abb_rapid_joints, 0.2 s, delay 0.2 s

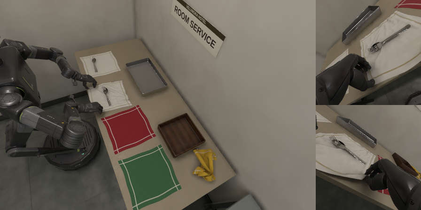R joints 77 50 -124 134 -5 -77 116, 369 -159 825, 25 8 -96, 97 -1 25, 0, tips 17 49 120, 23 59 126, 3 53 124, -13 51 122, -28 53 109. L joints 41 34 -71 125 13 -94 75, 373 81 826, 0 0 -100, -100 0 0, 34, tips 15 -23 124, 21 -71 125, 4 -71 125, -12 -72 122, -28 -74 109. Torso joints 307. Base. Camera 403 -901 1875, 31 47 -82, 89 -45 8
T_ROB_R: MoveAbsJ [76.6,49.6,-124.2,133.8,-5.5,-77.3,115.6], vmax, fine, tool0;
T_ROB_R: g_MoveTo 0.0;
T_ROB_R: Set_thumb [17.0,48.7,119.9];
T_ROB_R: Set_index [22.8,58.9,125.5];
T_ROB_R: Set_middle [3.3,52.9,123.8];
T_ROB_R: Set_ring [-12.5,50.9,121.6];
T_ROB_R: Set_little [-27.9,52.7,109.0];
T_ROB_L: MoveAbsJ [41.1,33.5,-71.4,125.4,12.5,-93.9,74.8], vmax, fine, tool0;
T_ROB_L: g_MoveTo 33.5;
T_ROB_L: Set_thumb [15.0,-22.7,124.4];
T_ROB_L: Set_index [20.9,-71.3,125.3];
T_ROB_L: Set_middle [4.5,-71.1,125.1];
T_ROB_L: Set_ring [-12.3,-71.9,121.7];
T_ROB_L: Set_little [-28.0,-73.6,109.1];
Set_torso [306.9];
Set_base [0.0,0.0,0.0];

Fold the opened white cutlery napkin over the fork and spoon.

T_ROB_R: Set_thumb [18.4,66.6,110.1];
T_ROB_R: Set_index [19.9,41.0,118.2];
T_ROB_R: Set_middle [4.3,47.9,121.3];
T_ROB_R: Set_ring [-12.5,51.3,121.7];
T_ROB_L: MoveAbsJ [40.2,34.0,-71.9,124.6,11.3,-91.7,74.8], vmax, fine, tool0;
T_ROB_L: g_MoveTo 32.9;
T_ROB_L: Set_thumb [14.9,-23.2,124.3];
T_ROB_L: Set_index [20.9,-71.1,125.3];
T_ROB_L: Set_middle [4.4,-71.5,125.2];
T_ROB_L: Set_ring [-12.4,-71.8,121.7];
T_ROB_L: Set_little [-27.8,-74.3,109.1];
Set_base [0.0,-0.1,0.0];
